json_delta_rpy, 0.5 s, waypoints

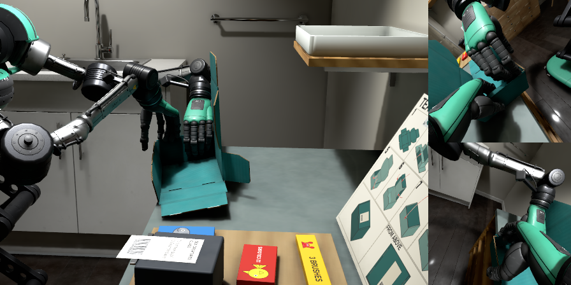R 483 54 880, -9 10 -99, 44 90 6, 69, tips 15 4 124, 23 91 125, 4 86 125, -13 90 122, -28 91 108. L 579 113 841, 0 1 -100, 11 99 1, 7, tips 15 -49 124, 21 -72 126, 4 -70 125, -12 -67 121, -28 -68 109. Base. Camera 620 -1309 1245, 1 97 -26, 100 -1 1

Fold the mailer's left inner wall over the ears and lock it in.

{"right": {"position": {"x": 5.1, "y": -4.3, "z": -17.5}, "rotation": {"roll": -3.2, "pitch": 1.3, "yaw": -1.1}, "grip": 0.70, "thumb": {"thumb_x": 0.1, "thumb_y": 0.3, "thumb_z": -0.2}, "index": {"index_x": -9.0, "index_y": -31.4, "index_z": -4.0}, "middle": {"middle_x": 10.0, "middle_y": 29.7, "middle_z": -3.4}, "ring": {"ring_x": 0.0, "ring_y": -0.3, "ring_z": 0.0}, "little": {"little_x": -0.1, "little_y": -0.1, "little_z": 0.0}}, "left": {"position": {"x": 6.6, "y": -0.2, "z": -4.4}, "rotation": {"roll": 0.0, "pitch": 0.3, "yaw": -0.1}, "grip": 0.00, "thumb": {"thumb_x": -0.1, "thumb_y": -4.4, "thumb_z": -1.5}, "index": {"index_x": -0.1, "index_y": 2.7, "index_z": -0.8}, "middle": {"middle_x": 0.0, "middle_y": 0.0, "middle_z": 0.3}, "ring": {"ring_x": 0.1, "ring_y": 1.1, "ring_z": -0.7}, "little": {"little_x": -0.1, "little_y": 0.0, "little_z": 0.0}}}
